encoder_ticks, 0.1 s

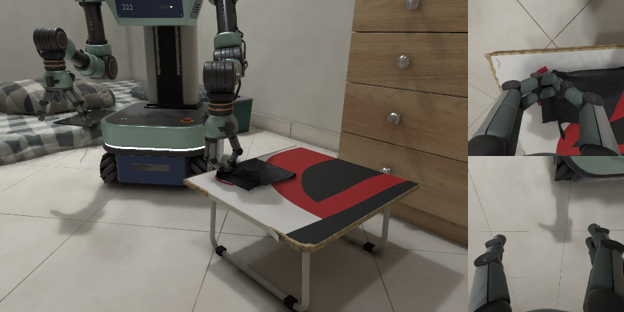R joints -13 0 128 0 -115 -90, 328 -238 297, 0 0 -100, 0 100 0, 126, tips 0 -75 146, 12 74 147, -12 74 147. L joints 22 8 73 6 -96 -52, 531 303 225, -2 2 -100, -65 76 3, 0, tips 0 18 145, 12 7 135, -12 7 135. Torso joints 194. Camera 1352 424 559, -94 -10 -34, -11 99 0
1904,2049,3504,2049,739,1025,126,0,-75,146,12,74,147,-12,74,147,2303,2139,2874,2122,953,1457,0,0,18,145,12,7,135,-12,7,135,194

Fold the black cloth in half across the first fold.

1904,2049,3505,2049,738,1025,126,0,-75,146,12,74,147,-12,74,147,2301,2139,2872,2123,957,1457,0,0,18,145,12,11,129,-12,11,129,194
